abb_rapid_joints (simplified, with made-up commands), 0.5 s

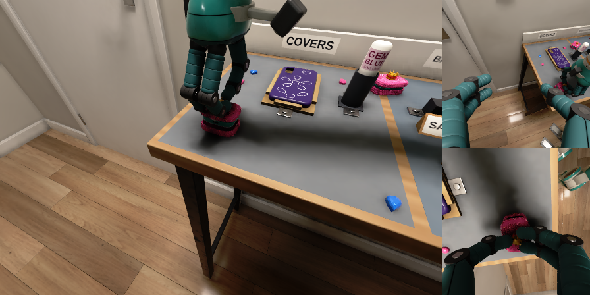R joints 84 36 -74 96 -98 86 114, 429 -33 39, -1 1 -100, -80 60 1, 6, tips 0 -14 130, 12 8 131, -12 11 131. L joints 54 75 -28 114 -90 57 -88, 518 195 249, 52 -56 -64, -73 -68 1, 75, tips 0 46 146, 12 -45 147, -12 -45 147. Torso joints 484. Base. Head -6 45. Camera 189 -8 193, 71 -7 -70, -10 -99 0
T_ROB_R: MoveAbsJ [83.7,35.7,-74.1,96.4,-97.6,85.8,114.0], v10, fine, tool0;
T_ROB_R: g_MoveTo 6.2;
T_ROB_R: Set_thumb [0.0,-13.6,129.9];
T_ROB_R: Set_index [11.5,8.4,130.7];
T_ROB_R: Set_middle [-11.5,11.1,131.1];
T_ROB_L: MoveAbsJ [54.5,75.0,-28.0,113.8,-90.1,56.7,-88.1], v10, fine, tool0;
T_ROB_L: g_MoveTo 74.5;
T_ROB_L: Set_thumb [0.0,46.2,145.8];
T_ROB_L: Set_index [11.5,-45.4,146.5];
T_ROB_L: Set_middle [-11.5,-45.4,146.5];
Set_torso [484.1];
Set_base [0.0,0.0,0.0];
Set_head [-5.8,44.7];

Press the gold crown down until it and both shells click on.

T_ROB_R: MoveAbsJ [82.9,35.3,-74.7,95.9,-98.5,85.0,113.9], v30, fine, tool0;
T_ROB_R: g_MoveTo 0.0;
T_ROB_R: Set_thumb [0.0,-11.9,128.6];
T_ROB_R: Set_index [11.5,6.2,129.3];
T_ROB_R: Set_middle [-11.5,6.9,128.6];
T_ROB_L: g_MoveTo 75.1;
T_ROB_L: Set_thumb [0.0,46.5,145.8];
T_ROB_L: Set_index [11.5,-45.8,146.5];
T_ROB_L: Set_middle [-11.5,-45.8,146.5];
Set_base [0.1,0.2,0.0];
Set_head [-5.7,44.7];
